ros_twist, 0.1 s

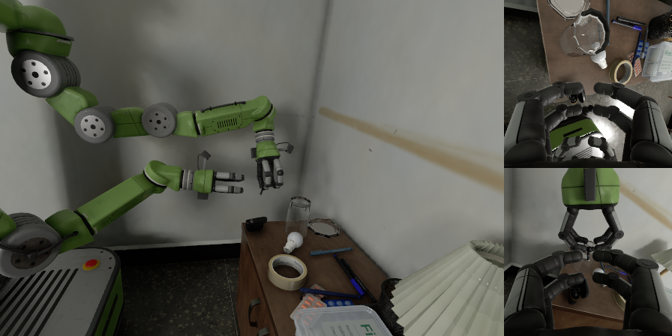R 609 68 151, 99 -6 -8, -1 -90 44, 12, tips 18 -14 131, 18 14 131, -18 14 131, -18 -14 131. L 694 54 141, 10 -44 -89, -4 -90 44, 13, tips 18 15 131, 18 -14 131, -18 -15 131, -18 15 131. Camera 459 -609 445, 23 92 -32, 97 -22 8

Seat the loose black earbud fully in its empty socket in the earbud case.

right_twist: {linear: {x: -0.154, y: 0.008, z: 0.014}, angular: {x: 0.00, y: 0.00, z: 0.00}}
right_gripper: {position: 0.012}
right_thumb: {thumb_x: 0.000, thumb_y: 0.000, thumb_z: 0.000}
right_index: {index_x: 0.000, index_y: 0.000, index_z: 0.000}
right_middle: {middle_x: 0.000, middle_y: 0.000, middle_z: 0.000}
right_ring: {ring_x: 0.000, ring_y: 0.000, ring_z: 0.000}
left_twist: {linear: {x: -0.013, y: -0.008, z: -0.006}, angular: {x: -0.06, y: -0.24, z: -0.59}}
left_gripper: {position: 0.013}
left_thumb: {thumb_x: 0.000, thumb_y: 0.000, thumb_z: 0.000}
left_index: {index_x: 0.000, index_y: 0.000, index_z: 0.000}
left_middle: {middle_x: 0.000, middle_y: 0.006, middle_z: -0.011}
left_ring: {ring_x: 0.000, ring_y: 0.000, ring_z: 0.000}
